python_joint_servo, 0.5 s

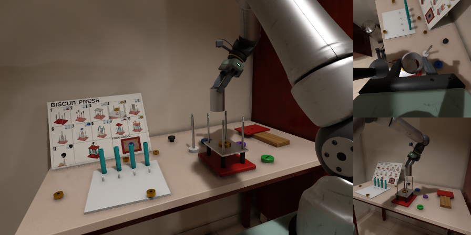R joints -1 34 -37 83 52 88 57, 588 -98 291, 11 56 -82, 98 -19 1, 56. Torso joints 516. Base. Camera -114 316 387, 92 -31 -24, -34 -94 -6
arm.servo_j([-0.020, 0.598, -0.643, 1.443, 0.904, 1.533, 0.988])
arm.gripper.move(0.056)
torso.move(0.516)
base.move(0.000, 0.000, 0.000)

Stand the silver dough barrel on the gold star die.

arm.servo_j([0.002, 0.666, -0.591, 1.595, 0.807, 1.503, 0.595])
arm.gripper.move(0.046)
